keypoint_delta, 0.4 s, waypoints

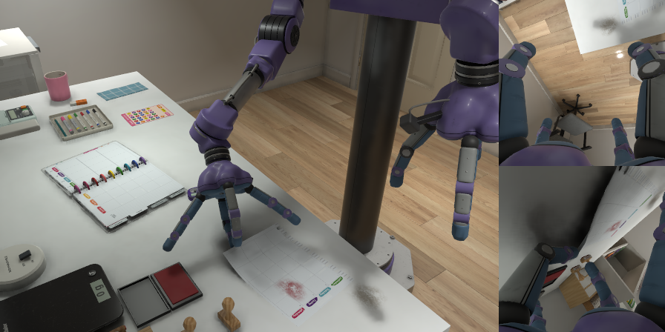R -35 678 742, 22 64 -74, 17 -77 -62, 25, tips 0 -22 179, 146 0 157, 0 22 179, -146 0 158. L 345 419 580, 16 99 -5, -88 17 45, 195, tips 0 110 179, 110 0 179, 0 -110 179, -110 0 179. Camera 726, 0 55 84, 100 1 0

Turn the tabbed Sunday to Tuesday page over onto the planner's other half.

R470470540492513513492510502t500500500i499500501m500500500r500500500 L500500500
